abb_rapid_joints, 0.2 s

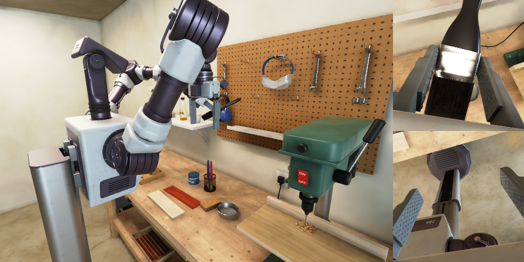R joints -12 146 61 118 -84 63 160, 328 -210 564, 0 0 -100, 0 -100 0, 104. L joints 137 21 -108 105 -55 -6 148, 614 8 552, 73 -30 -61, -47 -87 -13, 50. Torso joints 909. Camera -135 -715 705, 63 74 -24, 76 -65 -3
T_ROB_R: MoveAbsJ [-12.4,146.4,61.1,117.5,-83.6,63.1,160.3], vmax, fine, tool0;
T_ROB_R: g_MoveTo 104.0;
T_ROB_L: MoveAbsJ [137.0,20.8,-107.6,105.2,-55.2,-5.7,147.8], vmax, fine, tool0;
T_ROB_L: g_MoveTo 49.9;
Set_torso [909.3];

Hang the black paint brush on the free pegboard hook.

T_ROB_R: MoveAbsJ [-12.3,146.5,61.1,117.4,-83.8,63.2,160.1], vmax, fine, tool0;
T_ROB_L: MoveAbsJ [139.7,19.2,-108.4,96.5,-57.5,-3.3,147.4], vmax, fine, tool0;
T_ROB_L: g_MoveTo 40.8;
